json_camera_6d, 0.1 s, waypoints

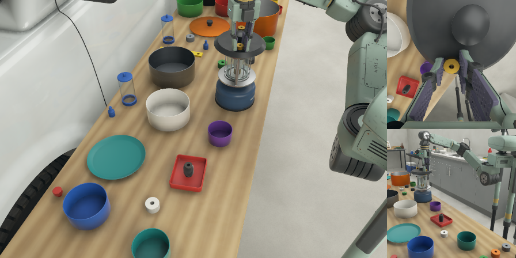R 150 -274 1066, 1 70 71, 97 -18 15, 24. Base. Camera 847, -1 -70 -71
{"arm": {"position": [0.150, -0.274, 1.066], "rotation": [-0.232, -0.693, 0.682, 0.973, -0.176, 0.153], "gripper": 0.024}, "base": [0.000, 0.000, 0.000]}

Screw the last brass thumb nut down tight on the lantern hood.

{"arm": {"position": [0.150, -0.275, 1.065], "rotation": [0.653, -0.545, 0.527, 0.758, 0.462, -0.461], "gripper": 0.022}, "base": [0.000, 0.000, 0.000]}
